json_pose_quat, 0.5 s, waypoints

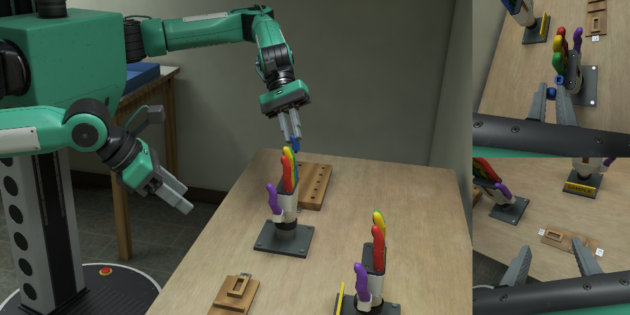R 662 -281 1007, 50 49 -71, 70 -71 0, 58. L 705 88 1013, 50 -52 -69, -86 -22 -46, 14. Base. Camera 1161 -931 1431, -47 79 -39, 86 51 1
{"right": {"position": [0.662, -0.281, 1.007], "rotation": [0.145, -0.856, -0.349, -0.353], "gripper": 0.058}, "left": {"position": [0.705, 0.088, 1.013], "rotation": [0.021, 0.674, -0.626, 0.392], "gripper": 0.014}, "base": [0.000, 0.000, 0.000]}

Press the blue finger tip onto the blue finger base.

{"left": {"position": [0.714, 0.058, 1.005], "rotation": [0.011, 0.676, -0.621, 0.395], "gripper": 0.000}}
